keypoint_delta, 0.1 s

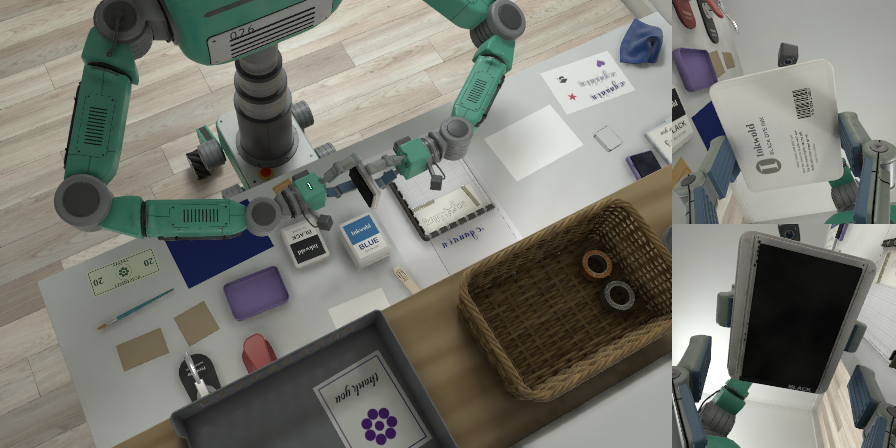R 90 1160 623, 87 0 49, 0 100 0, 102. L 116 1160 603, -87 0 -49, 1 -100 0, 82. Base. Camera 1368, 4 92 40, 100 -4 0

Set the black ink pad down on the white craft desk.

R500500500500531500500469500 L500500500500510500500489500 B500500500
